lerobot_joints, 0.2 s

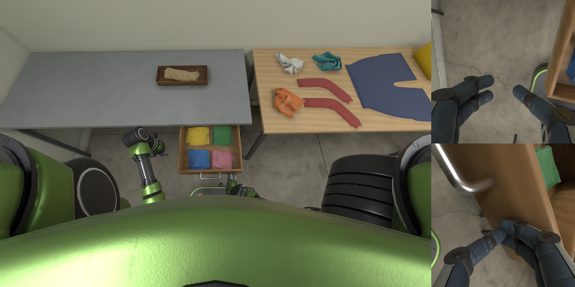R joints -63 -29 86 -5 -40 79, 258 -91 711, 76 2 -65, 62 -32 71, 0, tips 0 -5 145, 12 4 145, -12 4 146. L joints 20 -17 119 22 -108 77, 336 317 902, 0 31 -95, 2 -95 -31, 24, tips 0 21 145, 12 -20 146, -12 -20 146. Torso joints 731. Base. Head 0 69. Camera 86 0 1711, 36 0 -93, 0 -100 0
{"right_j1.pos": -62.7, "right_j2.pos": -29.2, "right_j3.pos": 85.7, "right_j4.pos": -4.9, "right_j5.pos": -40.4, "right_j6.pos": 78.6, "right_grip.pos": 0, "right_thumb_x.pos": 0.0, "right_thumb_y.pos": -4.6, "right_thumb_z.pos": 145.1, "right_index_x.pos": 11.5, "right_index_y.pos": 3.9, "right_index_z.pos": 145.5, "right_middle_x.pos": -11.5, "right_middle_y.pos": 4.2, "right_middle_z.pos": 146.4, "left_j1.pos": 20.3, "left_j2.pos": -16.6, "left_j3.pos": 118.5, "left_j4.pos": 21.9, "left_j5.pos": -107.7, "left_j6.pos": 76.6, "left_grip.pos": 19, "left_thumb_x.pos": 0.0, "left_thumb_y.pos": 21.2, "left_thumb_z.pos": 145.0, "left_index_x.pos": 11.5, "left_index_y.pos": -20.1, "left_index_z.pos": 146.3, "left_middle_x.pos": -11.5, "left_middle_y.pos": -19.9, "left_middle_z.pos": 146.4, "t1.pos": 731.3, "forward.pos": 0.0, "left.pos": 0.0, "turn_left.pos": 0.0, "pan.pos": 0.0, "tilt.pos": 68.8}

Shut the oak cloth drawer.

{"right_j1.pos": -56.5, "right_j2.pos": -27.4, "right_j3.pos": 83.5, "right_j4.pos": -5.5, "right_j5.pos": -38.3, "right_j6.pos": 72.6, "right_grip.pos": 0, "right_thumb_x.pos": 0.0, "right_thumb_y.pos": -2.0, "right_thumb_z.pos": 144.1, "right_index_x.pos": 11.5, "right_index_y.pos": 5.0, "right_index_z.pos": 146.0, "right_middle_x.pos": -11.5, "right_middle_y.pos": 2.1, "right_middle_z.pos": 145.6, "left_j1.pos": 20.3, "left_j2.pos": -16.6, "left_j3.pos": 118.5, "left_j4.pos": 21.9, "left_j5.pos": -107.7, "left_j6.pos": 76.6, "left_grip.pos": 19, "left_thumb_x.pos": 0.0, "left_thumb_y.pos": 21.3, "left_thumb_z.pos": 144.8, "left_index_x.pos": 11.5, "left_index_y.pos": -20.2, "left_index_z.pos": 146.3, "left_middle_x.pos": -11.5, "left_middle_y.pos": -20.4, "left_middle_z.pos": 146.4, "t1.pos": 731.4, "forward.pos": 0.1, "left.pos": 0.2, "turn_left.pos": 0.0, "pan.pos": 0.1, "tilt.pos": 68.7}
